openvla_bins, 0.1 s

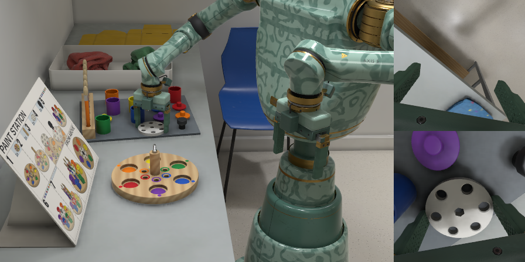R -148 -15 1859, -3 90 44, 94 17 -30, 91. L 207 59 1163, -2 89 45, 54 39 -75, 110. Base. Camera 843, 1 -89 -45

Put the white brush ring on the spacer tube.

128 117 122 128 128 128 189 128 128 128 128 128 128 255 128 128 128
